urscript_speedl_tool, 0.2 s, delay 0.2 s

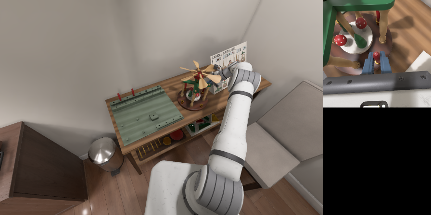R 329 674 728, -63 77 10, 16 0 99, 13. Camera 776, 0 79 61, 100 0 0

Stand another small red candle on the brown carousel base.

speedl(in_tool([-0.014, 0.001, 0.013, 0.00, 0.00, 0.00]), a=5)
rq_move(236)
